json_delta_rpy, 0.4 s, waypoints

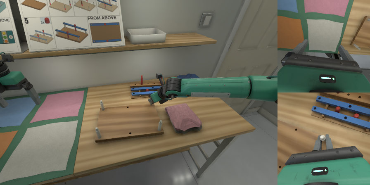R 658 -149 65, 54 31 -78, 50 -87 0, 15. L 528 403 221, 0 0 -100, 1 -100 0, 110. Base. Head -7 38. Camera 140 -9 532, 78 -9 -61, -12 -99 0

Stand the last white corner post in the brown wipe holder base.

{"right": {"position": {"x": 0.7, "y": -0.3, "z": -12.9}, "rotation": {"roll": -0.5, "pitch": 0.2, "yaw": -0.1}, "grip": 0.00}, "left": {"position": {"x": 0.9, "y": 0.1, "z": -0.1}, "rotation": {"roll": 0.3, "pitch": 0.2, "yaw": -0.2}}}
